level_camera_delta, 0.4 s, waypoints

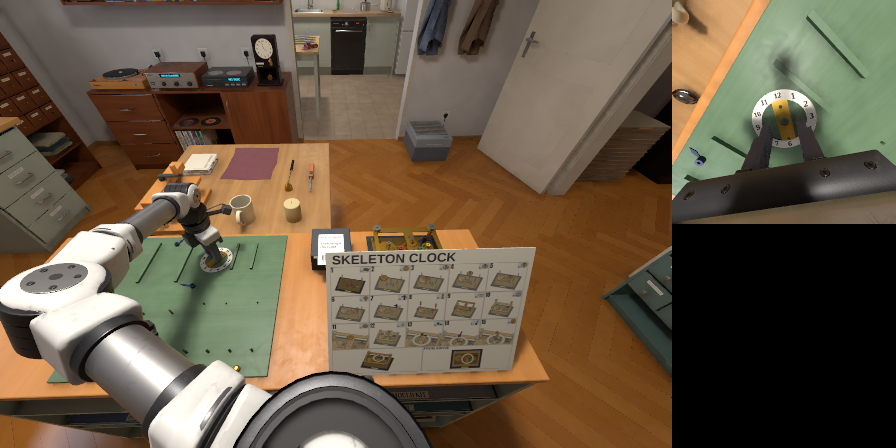R -375 621 486, 0 100 -1, 81 0 -59, 33. Base. Camera 662, 0 71 70, 100 0 0

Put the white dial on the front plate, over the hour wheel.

R500520500500500501500 B500500500
